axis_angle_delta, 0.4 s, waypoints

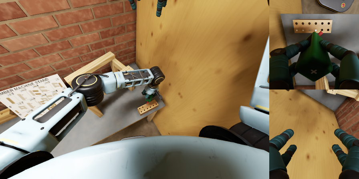R 517 -110 1475, 34 -28 -90, 64 77 1, 78, tips 19 -47 131, 19 47 131, -19 47 131, -19 -47 131. L 405 -154 1014, 1 0 -100, -33 94 0, 17, tips 19 16 129, 19 -17 129, -19 -17 129, -19 17 129. Base. Camera 122 -11 1596, 51 -7 -86, -13 -99 0

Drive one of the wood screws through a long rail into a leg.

right position: 0.0 0.0 0.0; gripper: 7.7; thumb: 0.0 0.0 0.0; index: 0.0 0.0 0.0; middle: 0.0 0.0 0.0; ring: 0.0 0.0 0.0
left position: -0.2 0.7 -0.1; rotation: -0.80 -0.60 0.00 0.6; gripper: 0.1; thumb: -0.2 -3.4 -2.1; index: 0.2 4.9 -4.8; middle: 0.2 4.9 -4.9; ring: 0.2 -4.9 -5.0
base: 0.0 0.0 0.0
